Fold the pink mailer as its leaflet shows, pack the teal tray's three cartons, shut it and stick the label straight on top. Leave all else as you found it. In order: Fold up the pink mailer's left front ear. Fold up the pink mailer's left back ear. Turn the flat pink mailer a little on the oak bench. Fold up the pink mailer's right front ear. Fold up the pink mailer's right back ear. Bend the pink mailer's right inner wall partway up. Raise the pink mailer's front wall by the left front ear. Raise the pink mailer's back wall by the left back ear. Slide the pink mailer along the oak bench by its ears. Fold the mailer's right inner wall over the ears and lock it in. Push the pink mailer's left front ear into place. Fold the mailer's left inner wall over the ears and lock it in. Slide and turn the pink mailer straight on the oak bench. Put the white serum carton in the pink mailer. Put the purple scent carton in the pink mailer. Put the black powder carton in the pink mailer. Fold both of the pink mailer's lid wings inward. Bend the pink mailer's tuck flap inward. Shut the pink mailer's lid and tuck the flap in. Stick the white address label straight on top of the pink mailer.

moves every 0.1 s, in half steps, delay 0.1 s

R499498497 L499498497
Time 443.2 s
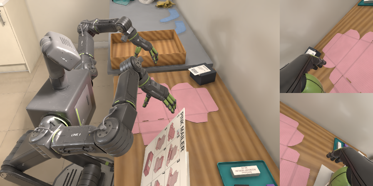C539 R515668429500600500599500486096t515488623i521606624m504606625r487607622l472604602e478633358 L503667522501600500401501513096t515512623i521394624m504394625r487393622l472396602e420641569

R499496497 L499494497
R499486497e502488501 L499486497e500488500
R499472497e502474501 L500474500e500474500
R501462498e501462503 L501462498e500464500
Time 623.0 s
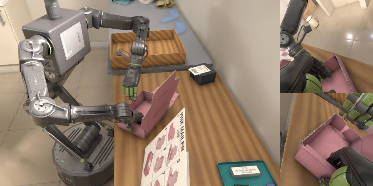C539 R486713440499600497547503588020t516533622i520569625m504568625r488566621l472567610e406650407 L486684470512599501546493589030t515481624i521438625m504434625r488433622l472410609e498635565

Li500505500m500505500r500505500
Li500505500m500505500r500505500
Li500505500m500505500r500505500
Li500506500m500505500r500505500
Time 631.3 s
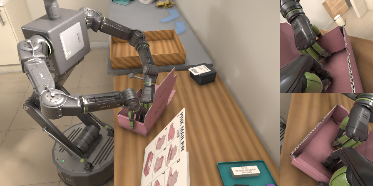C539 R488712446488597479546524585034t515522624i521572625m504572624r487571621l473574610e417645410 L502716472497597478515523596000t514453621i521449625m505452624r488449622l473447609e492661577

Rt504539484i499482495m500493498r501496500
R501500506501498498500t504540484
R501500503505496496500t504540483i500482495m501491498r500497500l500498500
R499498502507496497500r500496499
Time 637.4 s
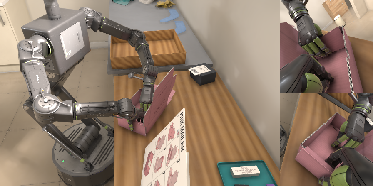C539 R486713444497600493541507591019t515533627i522568627m503566629r484561622l473554608e410649408 L501717471497597477516523596000t514452619i523452625m503450623r488449622l473447609e492661577

Lt499506501
Rt498514495l501499499 Lt498506501
Rt499518493l502498498 Lt498506501i501496501
Rt499521491l502497497 Li502496501
R498500496505504496500t500528488l502495497
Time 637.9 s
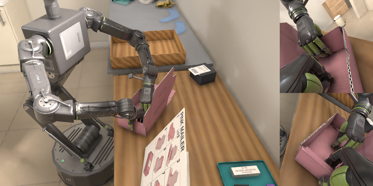C539 R487713444497600494541507591020t515531626i522567627m503565629r484560622l474554607e411649408 L501717471497597477516523596000t513454618i523452625m503451624r488449622l473447609e492661577

R497496493511504493500t502536484l502494498 Lt497506502
R496492491518504490500t502538482 Li502495502
R496490491524504489500 Lm499498503
R496488491525504487500t497513497l501497499 Lt497506501
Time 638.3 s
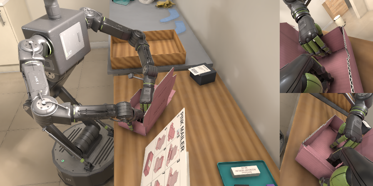C539 R486713443500600501541499591017t514534625i522567627m503565629r484561622l473555608e408651407 L501717471497597477516523596000t513454618i524453625m503451623r488449622l473447609e492661577

R496488491525504487500t499521494l503493498
R498488492517506492500t500525493l505490497
Rt501530491i500496500l505489495 Li500497501
Rt503534487i500495500l505487495 Lt500489496i499505498m500502500
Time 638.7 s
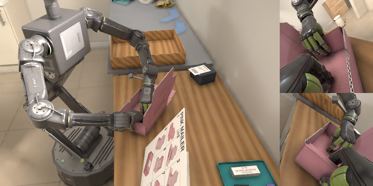C539 R486713443507598516540482590017t513533626i522567627m503564629r484561622l473558609e404655407 L501716471497597477516523596000t512459619i524451625m503451624r488449622l473447609e492661577

Rt504538483l504487495 Lt502475488i497513495m501506498
Lt503471484i497517492m501508497
R502492497 Lt501481490i495509496m501506498
Lt498496498i498504498m501503500
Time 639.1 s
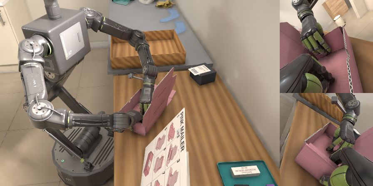C539 R485713443506598516540482590015t514535626i522566628m503564629r484561622l473558609e404654407 L501716471497597477516523596000t513448615i524455624m502451624r488449622l473447609e492661577

Lt498505503i501500500m501501501
Rt499512495i499502499m501499497r503495500l502492497 Lt497513506i500494502m501499502
Rt503527487i499485496m502486493r505485493l504489495 Lt496514506i500494502
Ri499485496m501486494 Lt496513505
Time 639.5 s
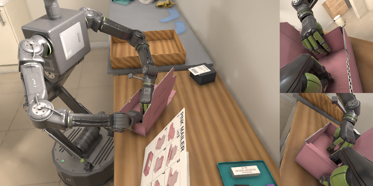C539 R485713443506598516540482590016t514535626i522567628m503565628r485561622l473558609e404654407 L501716471497597477516523596000t513448616i523454624m503450624r488449622l473447609e492661577

Ri499489497m501488496
Rt502528487i499492498m500492497r501488494l502491496 Lt496512504i501496501
hold
Rl503491496 Li502496502
hold
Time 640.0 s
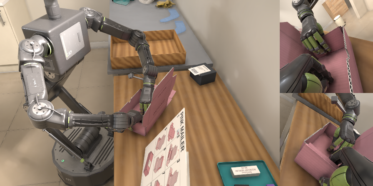C539 R486713443506598517540482590013t515533625i522563627m504561627r486558621l474556608e404655407 L501716471497597477516523596000t514449616i523453624m503450624r488449622l473447609e492661577

Li502495502
hold
Li502494502
Lt496511504i503494502
hold
Re494490494
R497490493503506495500 L498528515
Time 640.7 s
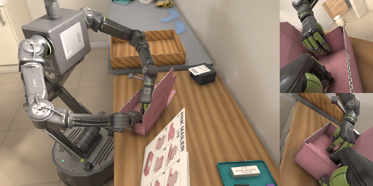C539 R486713443507598517540482590013t515533625i522563627m503561627r486558621l475556608e404655407 L501716471497597477516523596000t514450616i524453624m503450624r488449622l473447609e492661577

R494490491506508494500 L499530516
R490490489506510494500 L502532520m500500501
R491490485507510493500 L503532521
R493490484510508492500 L503534521
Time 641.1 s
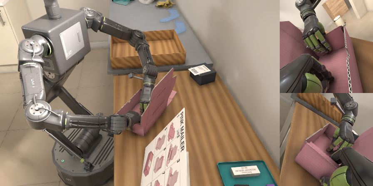C539 R484713443509598520542478588011t515535624i522562627m504560627r486558621l475556608e401654406 L501716472497597477516523596000t514453617i526450626m503448625r488449622l473447609e492661577

R495488482511506493500 Lt499498500i499502499m501504499
R496488483509506494500 Lt503481493i497512496m501509497
Lt506468484i495520491m501514495
R500486486 Lt506471484i494521490m501514494
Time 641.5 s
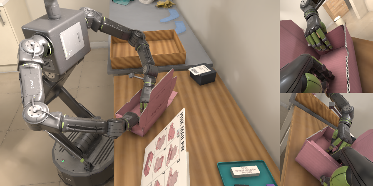C539 R483713442512596526542472586010t515537624i522563627m504560627r486558621l475557608e399656406 L501717472497597476516524596000t512451618i526450626m503446625r488449622l473447609e491661578

Lt503481489i499513493m503512495
Lt504490495i505507498m504511497
Lt503498498i506501500m504510498
Lt501505501i506498501m502509498
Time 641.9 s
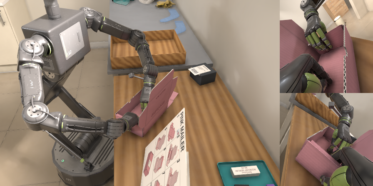C539 R483713442512596526542472586009t515537623i522563627m504560627r486558621l475557608e399656406 L501716473498597476516524596000t511448617i522454624m502443626r488449622l473447609e491661578

Lt499511503i501494502m501507499
Rt499511497i499497498m500496499r502492497l502491496 Lt499509503
Rt502523491i499486495m501485492r503485492l503487495
Lt501498500i500499500m501508498
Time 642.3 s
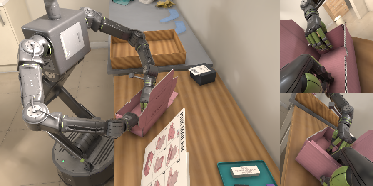C539 R483713442512596526542472586010t515536624i521563627m503560627r487558621l474557608e399656406 L502716472498597476516524596000t511457619i524452625m503444625r488449622l473447609e491661578

Rt502524491 Lt504481493i498509496m502512496
R502486489i499490497m501490494r501489494l504490495 Lt506469484i497516492m502516494
Ri499491497 Li497512493
Lt504483491i500505497m502514495
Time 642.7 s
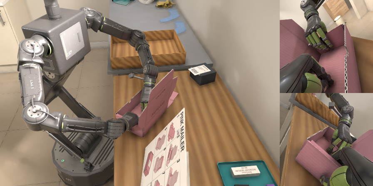C539 R483713442511596526542472586006t515537624i522559626m504556625r488554620l475554608e399656406 L501717472497597476516524596000t511449618i520458622m502444625r488449622l473447609e491661578

Lt504491496i504501500m503512497
Lt503499500i503496502m502510498
Lt500508503i501492504m500508499
Lt500508503
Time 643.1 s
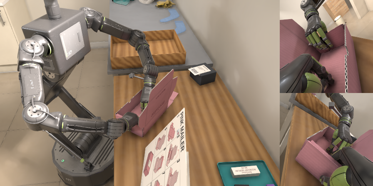C539 R483713442511596526542472586006t515537624i522559626m504556625r487554620l475554608e399656406 L502716472498597476516524596000t512450618i523457623m504444626r488449622l473447609e491661578

Lt500507502
hold
L496530514508500503500
R501488491 L497516512506500502500
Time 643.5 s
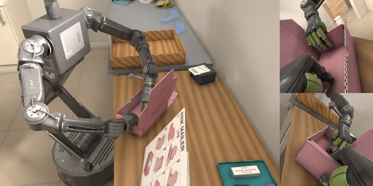C539 R483713442511596526542472586006t515537624i522559626m504556625r487554620l475555608e399656406 L502716472498597476516524596000t511456620i523453625m503444626r488449622l473447609e491661578

R499490494499504497500 L496496510504500500500t502497499i501500500m501508498
R499492497 L497476505503500499500t503482492i499508496m501513495
R500494504501502498500 L495456497500502500500t504475488i497513494m501511495
R495500508t498523491i499487496 L482438491505510496500t503484493i498506497m501508496
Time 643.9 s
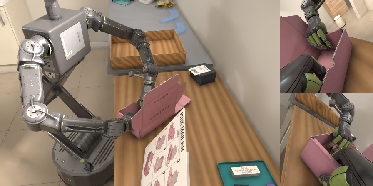C539 R483713441511596525543472586006t518537624i521561626m504555624r488549617l478547604e398656406 L501713473498597477516523596000t512453619i524456623m503448626r488449622l473447609e492660579

R495502508501500498500t498522491r501494496l501497498 L465426488510518492500t501495498i501500500m501506497
Rm501493496r501493495l501497498 L454424483514522490500t502503501i504496502m501504498e521442463
Rt497521491r501492495 L449428480516524489500t500505501i501494502
Rr501492495 L440442467518524486500t500505501i501495502m500503499
